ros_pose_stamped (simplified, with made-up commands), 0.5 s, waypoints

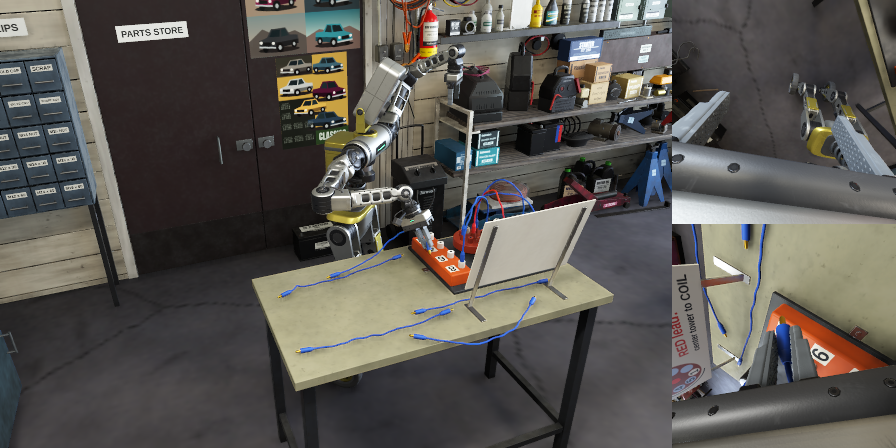R 440 -388 177, 48 -8 -87, -86 17 -49, 15. L 325 360 520, 0 0 -100, 0 -100 0, 110. Base. Camera 904 -2089 1151, -39 80 -45, 91 42 -4
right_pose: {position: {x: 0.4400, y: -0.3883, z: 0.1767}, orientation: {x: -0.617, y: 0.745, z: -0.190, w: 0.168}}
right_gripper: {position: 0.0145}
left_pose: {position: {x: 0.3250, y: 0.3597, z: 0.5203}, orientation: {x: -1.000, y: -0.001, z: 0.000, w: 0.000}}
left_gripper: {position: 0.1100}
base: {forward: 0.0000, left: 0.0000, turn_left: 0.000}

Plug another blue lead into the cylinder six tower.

right_pose: {position: {x: 0.4644, y: -0.2284, z: 0.2010}, orientation: {x: -0.458, y: 0.859, z: -0.038, w: 0.224}}
right_gripper: {position: 0.0000}
left_pose: {position: {x: 0.3254, y: 0.3595, z: 0.5202}, orientation: {x: -1.000, y: 0.000, z: 0.000, w: 0.000}}
